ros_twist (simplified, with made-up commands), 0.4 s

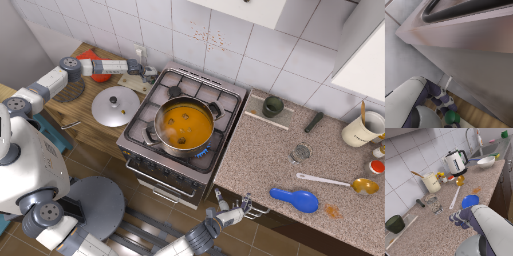R 685 -435 402, 52 69 -50, 80 -60 0, 96, tips 15 -12 123, 21 106 124, 4 106 125, -13 107 122, -28 104 102. L 703 444 26, 0 0 -100, -99 -14 0, 15, tips 16 -32 124, 23 -62 125, 7 -61 125, -10 -40 60, -21 -40 54. Base. Camera 427 -516 1326, 24 38 -89, 89 -46 5

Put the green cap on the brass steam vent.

right_twist: {linear: {x: 0.000, y: 0.000, z: 0.000}, angular: {x: 0.00, y: 0.00, z: 0.00}}
right_gripper: {position: 0.096}
right_thumb: {thumb_x: 0.000, thumb_y: 0.000, thumb_z: 0.000}
right_index: {index_x: 0.000, index_y: 0.000, index_z: 0.000}
right_middle: {middle_x: 0.000, middle_y: 0.000, middle_z: 0.000}
right_ring: {ring_x: 0.000, ring_y: 0.000, ring_z: 0.000}
right_little: {little_x: 0.000, little_y: 0.000, little_z: 0.000}
left_twist: {linear: {x: -0.019, y: -0.012, z: 0.083}, angular: {x: 0.00, y: 0.00, z: 0.00}}
left_gripper: {position: 0.000}
left_thumb: {thumb_x: -0.002, thumb_y: 0.002, thumb_z: 0.000}
left_index: {index_x: 0.000, index_y: 0.000, index_z: 0.000}
left_middle: {middle_x: 0.000, middle_y: 0.000, middle_z: 0.000}
left_ring: {ring_x: 0.000, ring_y: -0.003, ring_z: -0.006}
left_little: {little_x: 0.000, little_y: -0.001, little_z: -0.003}
cmd_vel: {linear: {x: 0.000, y: 0.000}, angular: {z: 0.000}}
